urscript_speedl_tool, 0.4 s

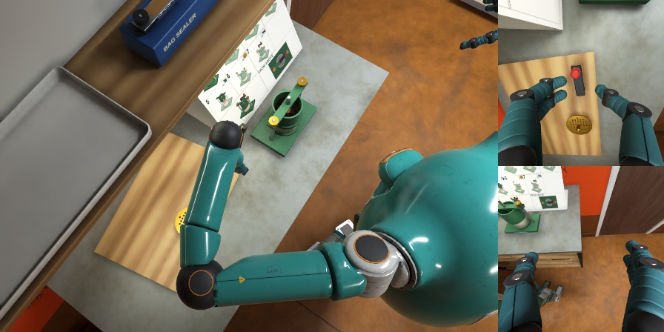R 565 736 603, -59 71 39, 56 1 83, 126, tips 0 -75 146, 12 74 147, -12 74 147. L -71 933 306, -6 100 8, 82 9 -57, 42, tips 0 30 146, 12 -29 147, -12 -29 147. Base. Camera 1048, -1 95 30, 100 1 0

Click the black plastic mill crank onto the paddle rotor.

speedl(in_tool([0.000, 0.000, 0.000, 0.00, 0.00, 0.00]), a=5) # right
rq_move(0) # right
set_thumb([0.000, 0.000, 0.000]) # right
set_index([0.000, 0.000, 0.000]) # right
set_middle([0.000, 0.000, 0.000]) # right
speedl(in_tool([-0.090, -0.019, 0.072, -0.18, -0.07, -0.36]), a=5) # left
rq_move(170) # left
set_thumb([0.000, 0.000, 0.000]) # left
set_index([0.000, 0.000, 0.000]) # left
set_middle([0.000, 0.000, 0.000]) # left
set_base([0.000, 0.000, 0.000])
